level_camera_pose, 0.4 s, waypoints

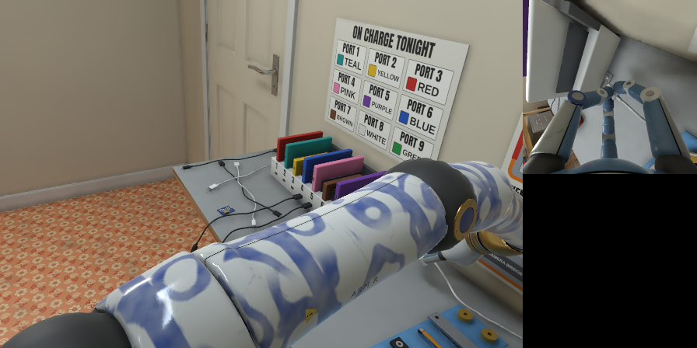R 368 520 655, -22 71 67, 23 71 -67, 5, tips 0 -2 144, 14 6 146, -14 5 146. Base. Camera 1367, 2 47 88, 100 -4 0
R592630414478571567523571433005t500500500i500500500m500500500 B500500500

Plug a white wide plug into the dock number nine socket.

R601602392496570571504571430000t500501499i492498496m510500496
